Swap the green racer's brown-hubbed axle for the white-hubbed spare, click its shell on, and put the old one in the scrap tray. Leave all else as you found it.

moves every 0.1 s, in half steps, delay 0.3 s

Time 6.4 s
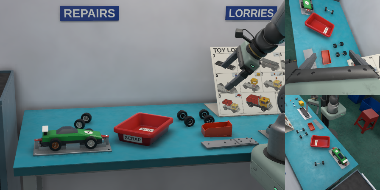C516 R577590625441572537503457590110e624492533

hold
B505500500
B518500500
B534500500
B543500500
B542500500
B531501500
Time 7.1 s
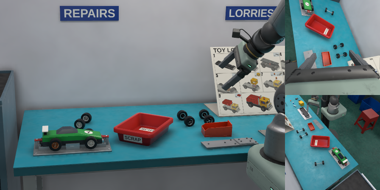C516 R572590624441572537503457590110e621492533

B514501500
hold
hold
hold
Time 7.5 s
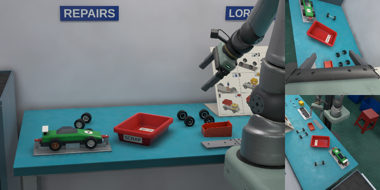C516 R556591621441572537503457590110e604492529

hold
hold
hold
R485504496498500500468
R466510492496498499500
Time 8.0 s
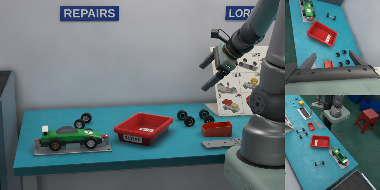C516 R557590621441572537503457590110e604492529

R439518488494496499500
R420522483490496500500
R405526480487494498500
R401528478489494498500
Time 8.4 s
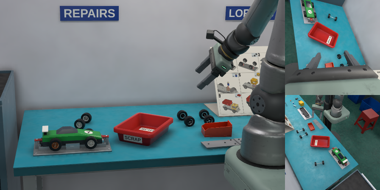C516 R553592620441573535502458591079e603492531

R399528479489494498500
R399528477487494498500
R397528479488494500500
R399528479488494500500
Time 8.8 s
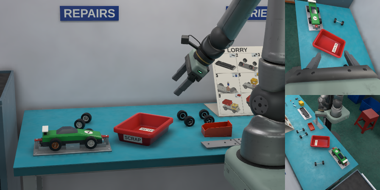C516 R533597616441576527498466594078e596491540

R399528477487494498500
R399528477487494498500
R399526479488496500500
R399526479488496500500
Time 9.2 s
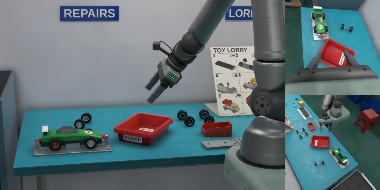C516 R511604612441579517494475597078e583493550

R399526479487494498500
R399528479487494498500
R399528479490494500500
R401526478490494500500
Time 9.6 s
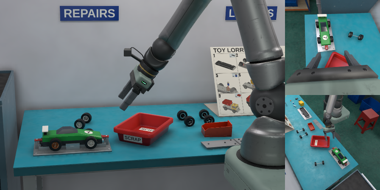C516 R486611606442581505489486598078e567497559

R405524480488494500500
R414524482490496500500
R435518487492496499500e458532513
R458510491
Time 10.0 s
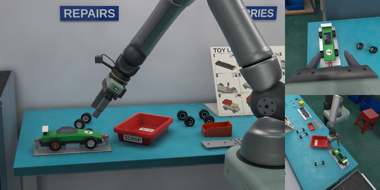C516 R463617602443582495484495599078e551505564

R481504497498500500500
R493500497
hold
hold
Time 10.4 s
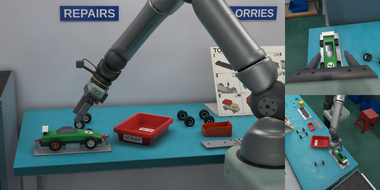C516 R451620599444582490482500598078e540512566

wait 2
R499508492500498500500
R497520484
R493534483500498500500
R491544485
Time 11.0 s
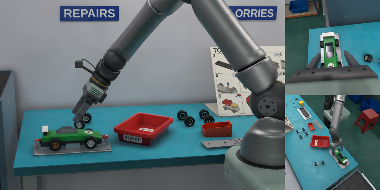C516 R450620599444582490482500598078e540513566

R490548491
R491542495
R491530497
R494520499
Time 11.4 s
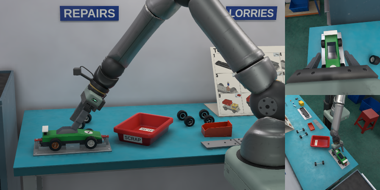C516 R449627596444582489481500598078e537516568

R498510500
hold
hold
R500500500500500500460
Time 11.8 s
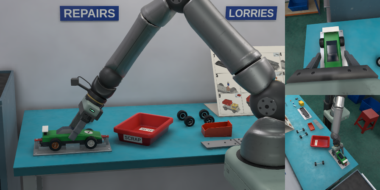C516 R447634595444582489480500598078e534520571

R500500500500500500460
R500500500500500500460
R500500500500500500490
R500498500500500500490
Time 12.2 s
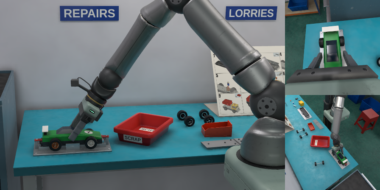C516 R447635595444582489480500598056e534520571

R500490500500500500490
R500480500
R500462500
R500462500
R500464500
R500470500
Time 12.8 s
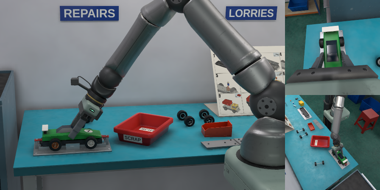C516 R447632595444582489481500598055e534519570

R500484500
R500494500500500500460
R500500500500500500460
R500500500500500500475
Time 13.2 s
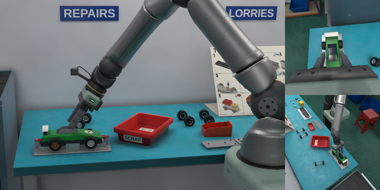C516 R447625595444582489480500598045e537515566

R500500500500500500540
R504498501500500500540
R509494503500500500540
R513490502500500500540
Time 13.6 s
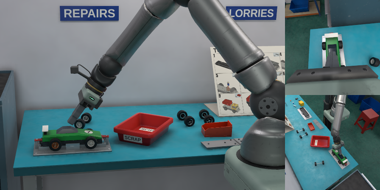C516 R447624595444582489481500598000e537515566

R513490502500502500538
R511492502
hold
hold
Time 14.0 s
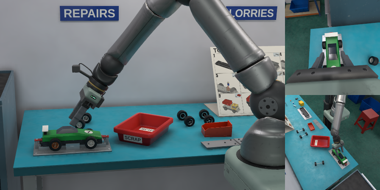C516 R449623595444582489481500598054e538514566

R500504500
R496516499
R494530499
R490544500
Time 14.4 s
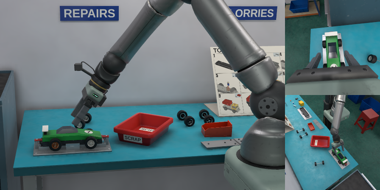C516 R450622596443582489481500598078e539513565

R489550498500498500500
R491542497
R495526497
R498512500
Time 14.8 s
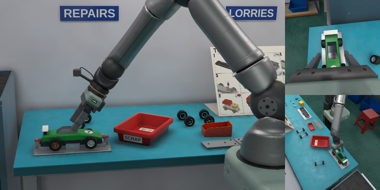C516 R449626596444582489481500598078e536516568

hold
hold
R500498500500500500460
R500498500500500500460
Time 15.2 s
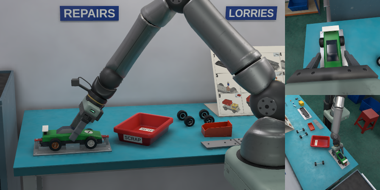C516 R448634595444582489481500598078e534520571

R500500500500500500460
R500500500500500500490
R500498500500500500490
R500490500500500500490
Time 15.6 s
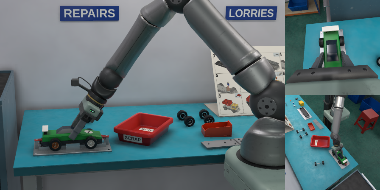C516 R448634595444582489481500598056e534520571

R500480500
R500468500
R500462500
R500462498
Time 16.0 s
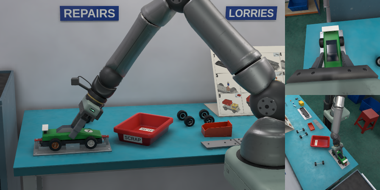C516 R448633595444582489481500598055e534519570

R500470500
R500482500
hold
hold
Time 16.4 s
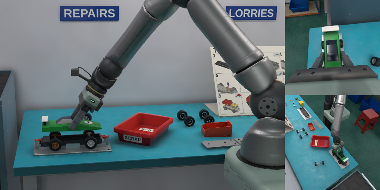C516 R448625595444582489481500598055e536516567

hold
R492502512500502500500
R484504525500506500500
R471508544500510500500
R460508560500512500500
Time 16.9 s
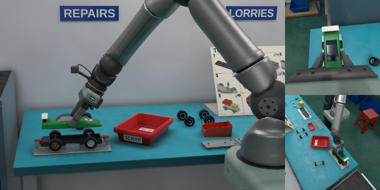C516 R448624595444582489481500598055e537515566

R454512573500514500500
R451512579502516502500
R450516578502518502500
R455522569500518500500
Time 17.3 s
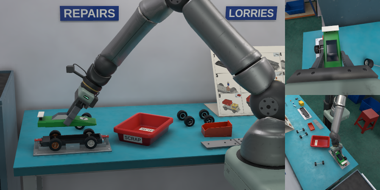C516 R442625604444582492487500599055e532520568

R469538546
R484552523500504502500
R493552509
R498542502
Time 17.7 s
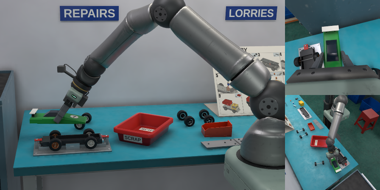C516 R431629621443582500500500600055e523532572

R502532500
R502522500500500500521
R500512500
hold
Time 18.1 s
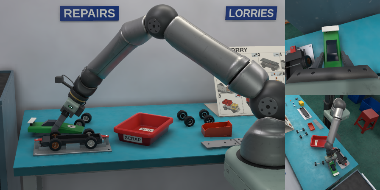C516 R429640624443582501501500600055e519539576

hold
hold
hold
R502484500
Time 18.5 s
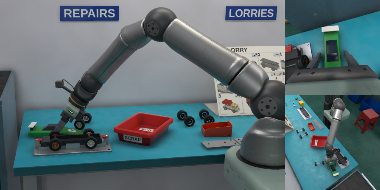C516 R429643624443582501501500600076e519541577

R504466499
R506442499
R507426495502498498500
R511428480507490495500
R510442466512478490500
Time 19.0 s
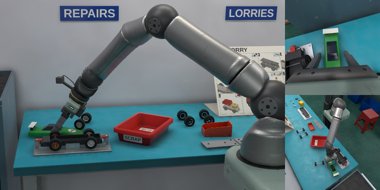C516 R430638624443582501502500600076e520539576

R510466464523462482500
R508484466532450476500
R508496464536444474500
R509500460536444472460
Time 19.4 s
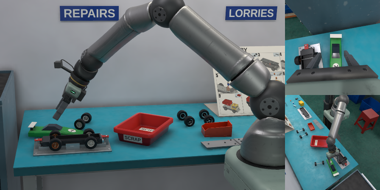C516 R432623619447585501489493599076e523530569

R509502456536444472460
R508502454538444473460
R509502456538444473477
R506500454536444472500
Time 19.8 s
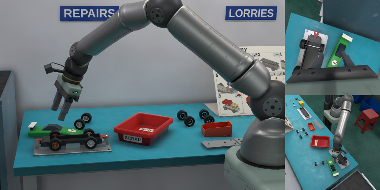C516 R434623611465593506447475581043e520529559

R507500456536444472500
R507500456536444472500
R507500456536444474500
R505500459536444474500
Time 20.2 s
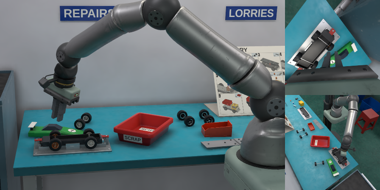C516 R436623601479596521414472542013e518529547

R504500463532450476500
R503508471527460479500
R502516477516478487500
R501522482
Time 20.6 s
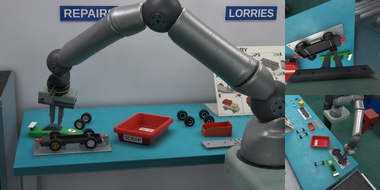C516 R437622592485592537401484501013e518529534

R500516490
hold
hold
hold
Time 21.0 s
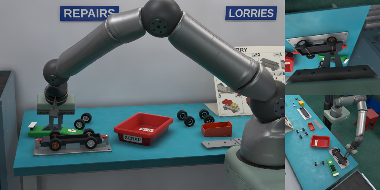C516 R437626587487588546402495480013e517531526

R497516507
R494532515
R494544523
R492546524498498502500
R495538521
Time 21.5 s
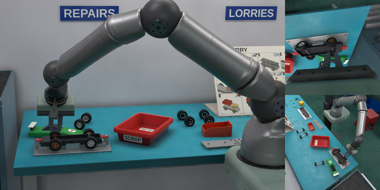C516 R437627587486588545402495481013e516532526

R496524513500500500500
R499512504
R498504502
R500500502500500500497
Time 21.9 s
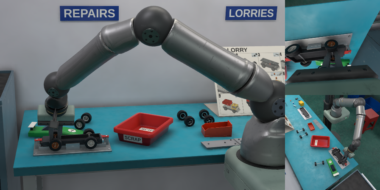C516 R436637592486588545402494480013e512537530

hold
hold
R500500500500500500497
hold
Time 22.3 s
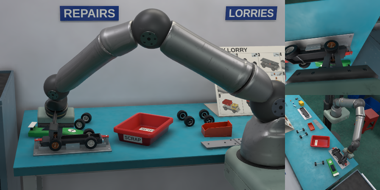C516 R435638593486588545402495480013e511538530

R500500498500500500497
hold
hold
hold
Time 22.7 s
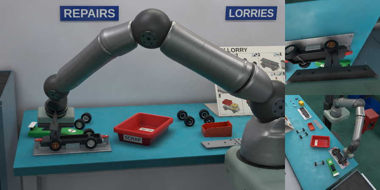C516 R435638593486588545402495480004e511538531

R500492500
R500480500500500500507
R500466500
R500458500
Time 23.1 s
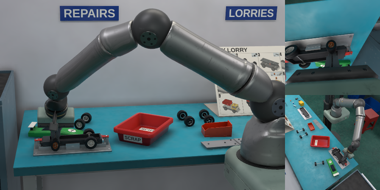C516 R435638593486588545402495480001e511538530

R500464502500500500507
R500474502
hold
R500496500
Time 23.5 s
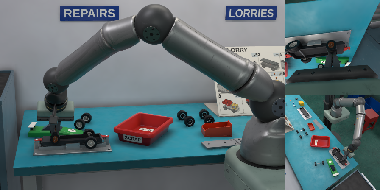C516 R435632593486588545402495480002e513535530

R500500500500500500507
hold
R500498502
R506492511
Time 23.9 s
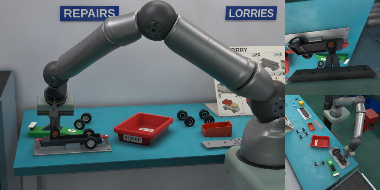C516 R435628593486588545402495480002e515533531

R512486524
R524488547
R534494567
R542500582
R545500588500500502500
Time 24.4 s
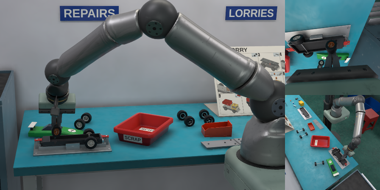C516 R436627594486588545402495480003e515532532

R547500587
R548500589
R546500590
R546500590
